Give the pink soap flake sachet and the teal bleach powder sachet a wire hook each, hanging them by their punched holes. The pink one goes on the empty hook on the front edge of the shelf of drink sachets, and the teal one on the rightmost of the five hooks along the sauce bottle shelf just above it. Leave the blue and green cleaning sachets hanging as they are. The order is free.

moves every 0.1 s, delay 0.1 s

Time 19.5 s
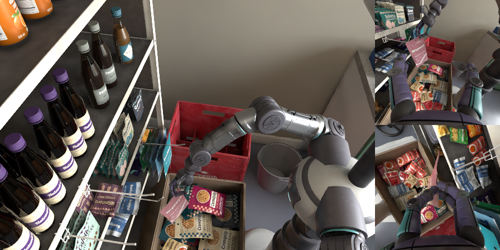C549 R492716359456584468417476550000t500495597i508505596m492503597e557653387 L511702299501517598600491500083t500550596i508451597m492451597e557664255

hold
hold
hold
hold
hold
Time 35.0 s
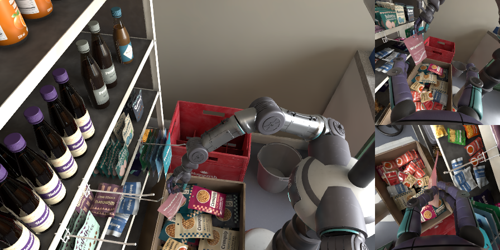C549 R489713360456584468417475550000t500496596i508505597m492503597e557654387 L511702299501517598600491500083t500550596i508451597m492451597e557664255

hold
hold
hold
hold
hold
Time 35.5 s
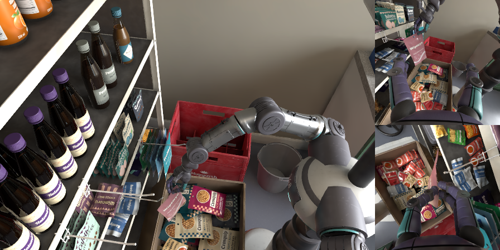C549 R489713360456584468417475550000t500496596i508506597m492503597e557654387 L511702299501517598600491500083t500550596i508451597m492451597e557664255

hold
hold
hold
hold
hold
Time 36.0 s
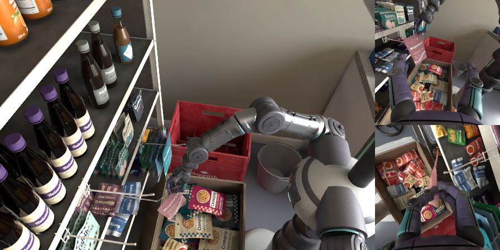C549 R489713360456584468417475550000t500496596i508506597m492503597e557654387 L511702299501517598600491500083t500550596i508451597m492451597e557664255

hold
hold
hold
hold
hold
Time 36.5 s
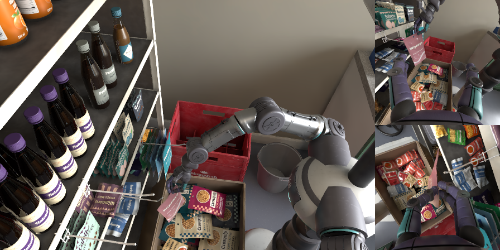C549 R489713360456584468417475550000t500496596i508506597m492503597e557654387 L511702299501517598600491500083t500550596i508451597m492451597e557664255

hold
hold
hold
hold
hold
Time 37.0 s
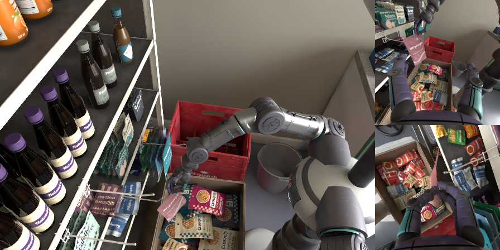C549 R489713360456584468417475550000t500496596i508506597m492503597e557654387 L511702299501517598600491500083t500550596i508451597m492451597e557664255

hold
hold
hold
hold
hold
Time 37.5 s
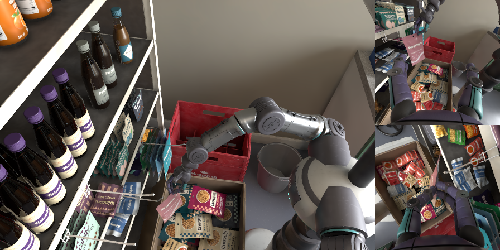C549 R489713360456584468417475550000t500494597i508504596m492502596e557654387 L511702299501517598600491500083t500550596i508451597m492451597e557664255

hold
hold
hold
hold
hold
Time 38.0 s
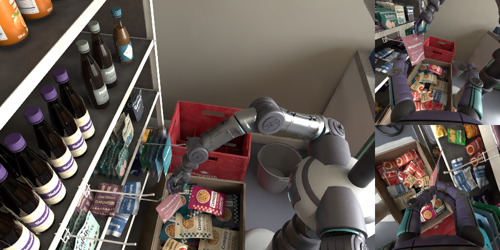C549 R489713360456584468417475550000t500494597i508504596m492501596e557654387 L511702299501517598600491500083t500550596i508451597m492451597e557664255

hold
hold
hold
hold
hold
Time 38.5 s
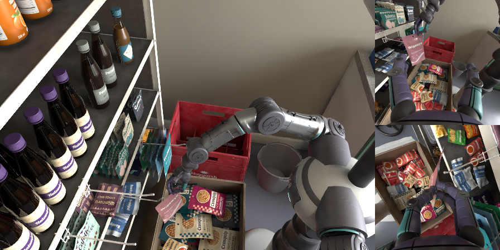C549 R489713360456584468417475550000t500494597i508504596m492501596e557654387 L511702299501517598600491500083t500550596i508451597m492451597e557664255

hold
hold
hold
hold
hold
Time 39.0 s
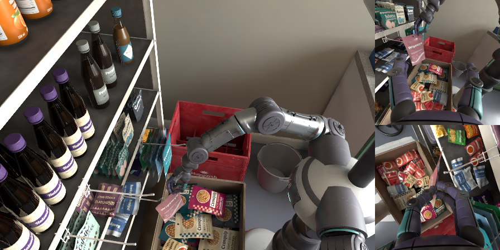C549 R489713360456584468417475550000t500494597i508504596m492501596e557654387 L511702299501517598600491500083t500550596i508451597m492451597e557664255

hold
hold
hold
hold
hold
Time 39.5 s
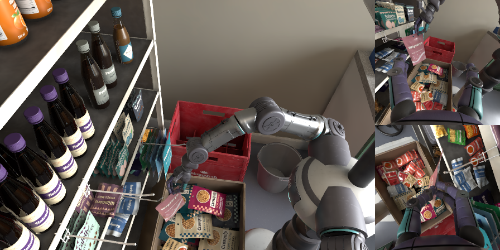C549 R489713360456584468417475550000t500494597i508504596m492501596e557654387 L511702299501517598600491500083t500550596i508451597m492451597e557664255

hold
hold
hold
hold
hold
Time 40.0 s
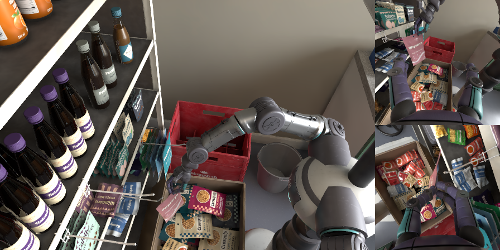C549 R489713360456584468417475550000t500494597i508504596m492501596e557654387 L511702299501517598600491500083t500550596i508451597m492451597e557664255

hold
hold
hold
hold
hold
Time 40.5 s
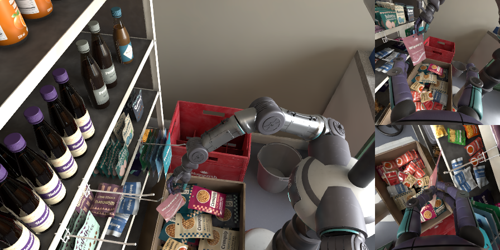C549 R489713360456584468417475550000t500494597i508504596m492501596e557654387 L511702299501517598600491500083t500550596i508451597m492451597e557664255

hold
hold
hold
hold
hold
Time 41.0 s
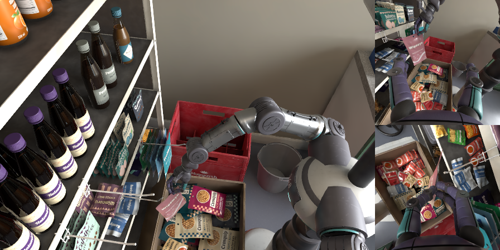C549 R489713360456584468417475550000t500494597i508504596m492501596e557654387 L511702299501517598600491500083t500550596i508451597m492451597e557664255

hold
hold
hold
hold
hold
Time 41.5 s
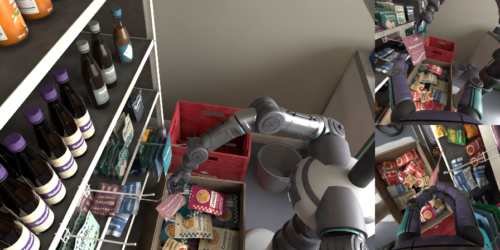C549 R489713360456584468417475550000t500494597i508504596m492501596e557654387 L511702299501517598600491500083t500550596i508451597m492451597e557664255

hold
hold
hold
hold
hold
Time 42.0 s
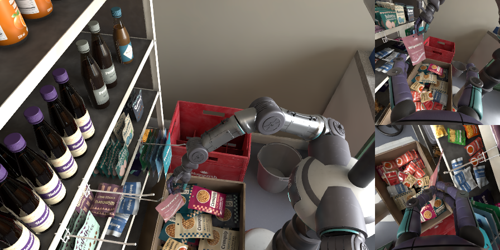C549 R489713360456584468417475550000t500494597i508504596m492501596e557654387 L511702299501517598600491500083t500550596i508451597m492451597e557664255

hold
hold
hold
hold
hold
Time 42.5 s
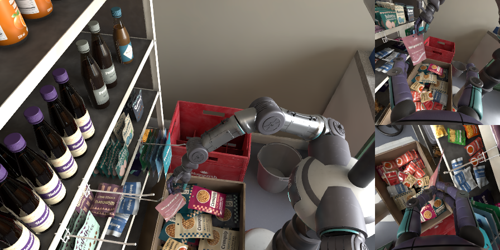C549 R489713360456584468417475550000t500494597i508504596m492501596e557654387 L511702299501517598600491500083t500550596i508451597m492451597e557664255

hold
hold
hold
hold
hold
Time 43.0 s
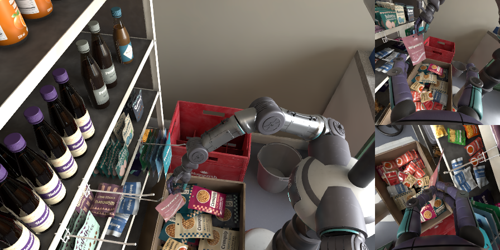C549 R489713360456584468417475550000t500494597i508504596m492501596e557654387 L511702299501517598600491500083t500550596i508451597m492451597e557664255

hold
hold
hold
hold
hold
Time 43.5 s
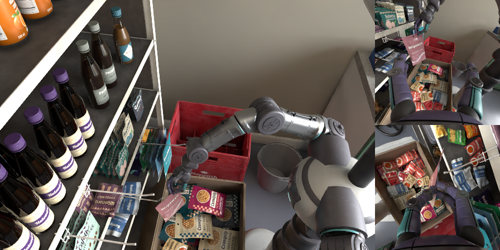C549 R489713360456584468417475550000t500494597i508504596m492501596e557654387 L511702299501517598600491500083t500550596i508451597m492451597e557664255

hold
hold
hold
hold
hold
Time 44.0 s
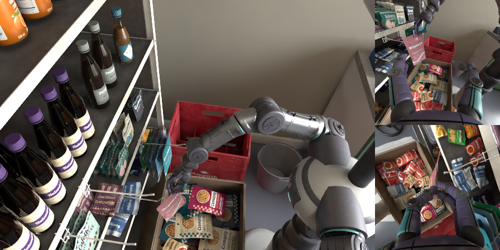C549 R489713360456584468417475550000t500494597i508504596m492502596e557654387 L511702299501517598600491500083t500550596i508451597m492451597e557664255

hold
hold
hold
hold
hold
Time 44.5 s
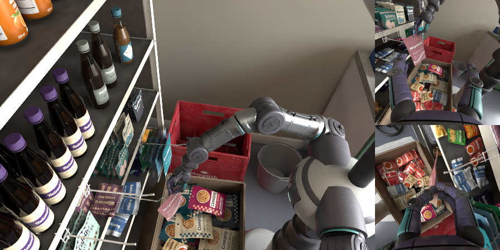C549 R489713360456584468417475550000t500495597i508503596m492502596e557654387 L511702299501517598600491500083t500550596i508451597m492451597e557664255

hold
hold
hold
hold
hold
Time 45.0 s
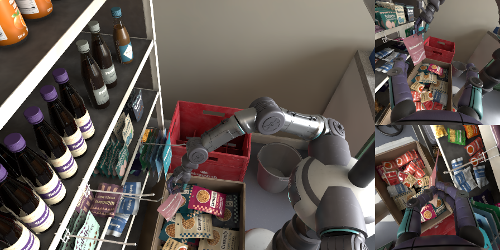C549 R489713360456584468417475550000t500495597i508503596m492503596e557654387 L511702299501517598600491500083t500550596i508451597m492451597e557664255

hold
R500500500498501499500
R499500500497501498500t500507497m500497499
R499500500497501498500i500499500
R500500500497501498500t500506497
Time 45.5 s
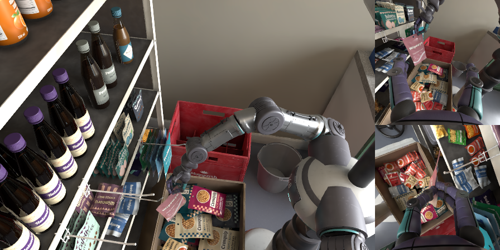C549 R489713360457584467417478551000t500495597i508503596m492503597e556654387 L511702299501517598600491500083t500550596i508451597m492451597e557664255

R500500500497500498500
R500500500497500499500
R500500500496501499500
R500500500496501498500
R499500500497501498500
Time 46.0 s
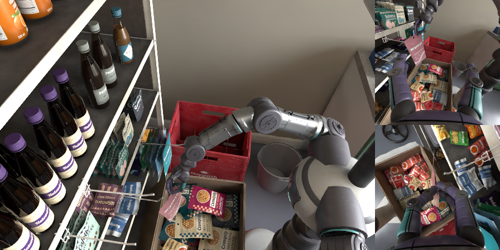C549 R489713360459583462417484553000t500495597i508504596m492503597e556656389 L511702299501517598600491500083t500550596i508451597m492451597e557664255

R499500499497501498500
R500500499497501498500
R500500500497501498500
R500500500497500498500
R500500500497500499500
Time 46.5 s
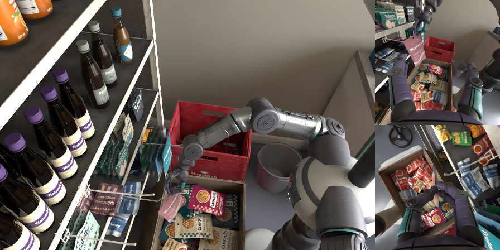C549 R488714359462582458418490556000t500495596i508504596m492503597e555658391 L511702299501517598600491500083t500550596i508451597m492451597e557664255

hold
hold
hold
hold
hold
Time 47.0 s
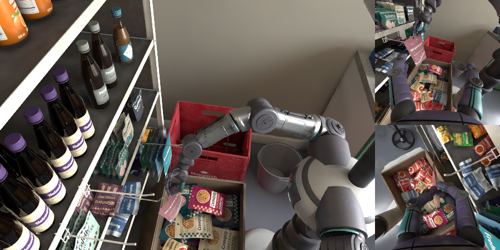C549 R488714359463581456418493556000t500495596i508505597m492502597e555658391 L511702299501517598600491500083t500550596i508451597m492451597e557664255

hold
hold
hold
Rt500505498
hold
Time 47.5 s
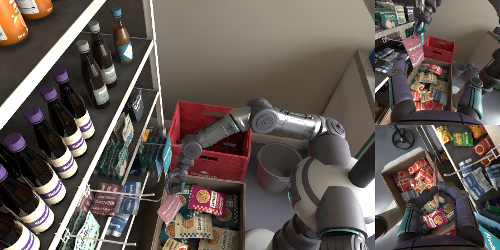C549 R488714359463582456418493556000t500496596i508505597m492504597e555658391 L511702299501517598600491500083t500550596i508451597m492451597e557664255

hold
hold
hold
hold
hold
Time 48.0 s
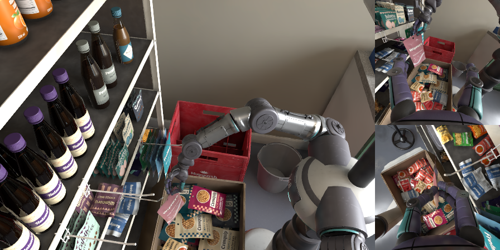C549 R488714359463582456418493556000t500496596i508506597m492504597e555658391 L511702299501517598600491500083t500550596i508451597m492451597e557664255

hold
hold
hold
hold
hold
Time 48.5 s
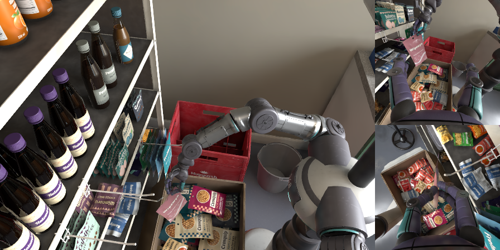C549 R488714359463582456418493556000t500495596i508505597m492504597e555658391 L511702299501517598600491500083t500550596i508451597m492451597e557664255

hold
hold
hold
hold
hold
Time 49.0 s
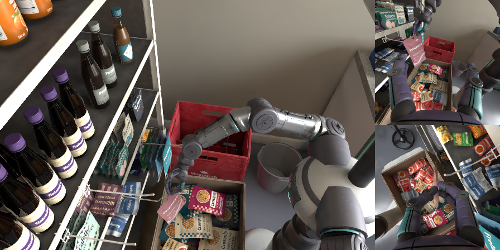C549 R488714359463582456418493556000t500495596i508506597m492504598e555658391 L511702299501517598600491500083t500550596i508451597m492451597e557664255

hold
hold
hold
hold
hold
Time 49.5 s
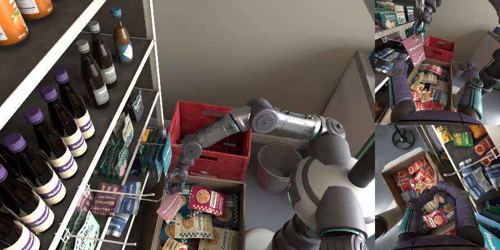C549 R488714359463582456418493556000t500496596i508506597m492504598e555658391 L511702299501517598600491500083t500550596i508451597m492451597e557664255

hold
hold
hold
hold
hold
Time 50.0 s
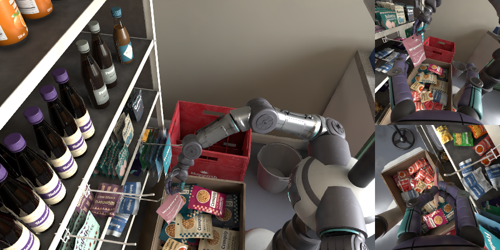C549 R488714359463582456418493556000t500496596i508507597m492504598e555658391 L511702299501517598600491500083t500550596i508451597m492451597e557664255

hold
hold
hold
hold
hold
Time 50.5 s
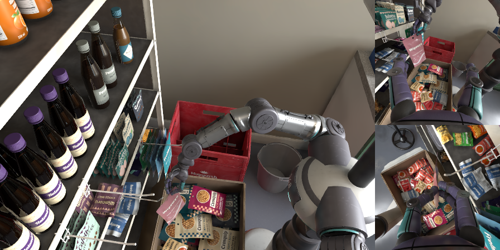C549 R488714359463582456418493556000t500496596i508507597m492504598e555658391 L511702299501517598600491500083t500550596i508451597m492451597e557664255

hold
hold
hold
hold
hold
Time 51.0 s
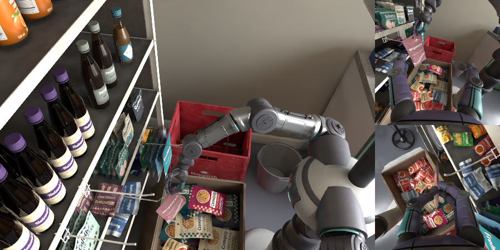C549 R488714359463582456418493556000t500496596i508507597m492504598e555658391 L511702299501517598600491500083t500550596i508451597m492451597e557664255

hold
hold
hold
hold
hold
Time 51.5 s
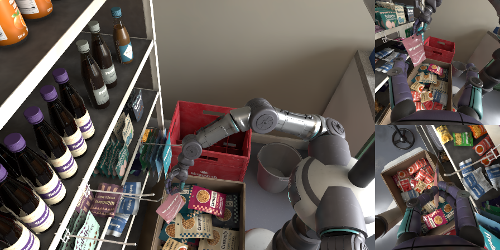C549 R488714359463582456418493556000t500496596i508507597m492504598e555658391 L511702299501517598600491500083t500550596i508451597m492451597e557664255

hold
hold
hold
hold
hold
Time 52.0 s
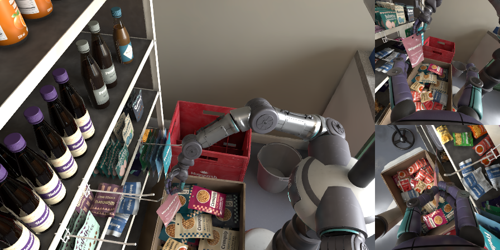C549 R488714359463582456418493556000t500497596i508507597m492504598e555658391 L511702299501517598600491500083t500550596i508451597m492451597e557664255

hold
hold
hold
hold
hold
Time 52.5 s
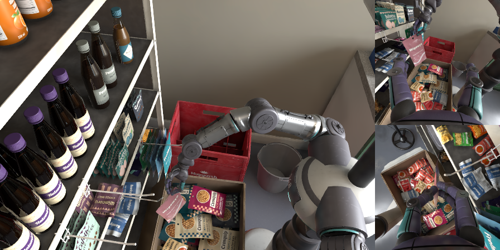C549 R488714359463582456418493556000t500495597i508505597m492504597e555658391 L511702299501517598600491500083t500550596i508451597m492451597e557664255

hold
hold
hold
hold
hold
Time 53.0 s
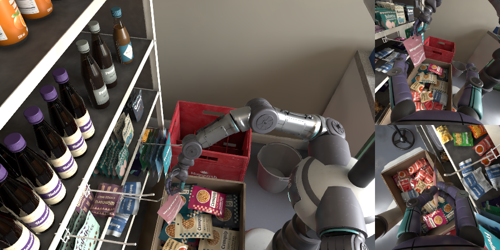C549 R488714359463582456418493556000t500495597i508505597m492504597e555658391 L511702299501517598600491500083t500550596i508451597m492451597e557664255

hold
hold
hold
hold
hold
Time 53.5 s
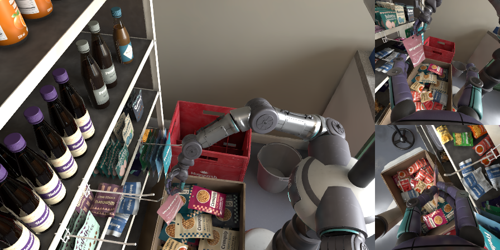C549 R488714359463582456418493556000t500495597i508505597m492503597e555658391 L511702299501517598600491500083t500550596i508451597m492451597e557664255

hold
hold
hold
hold
hold
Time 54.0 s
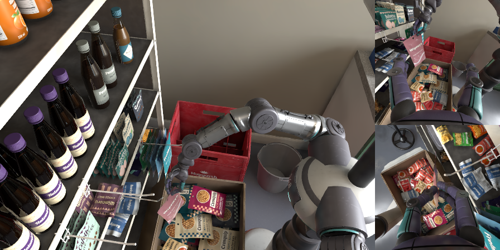C549 R488714359463582456418493556000t500495597i508505597m492504597e555658391 L511702299501517598600491500083t500550596i508451597m492451597e557664255

hold
hold
hold
hold
hold
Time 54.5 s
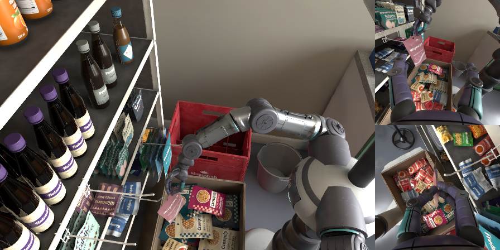C549 R488714359463582456418493556000t500495597i508505597m492504597e555658391 L511702299501517598600491500083t500550596i508451597m492451597e557664255

hold
hold
hold
hold
hold
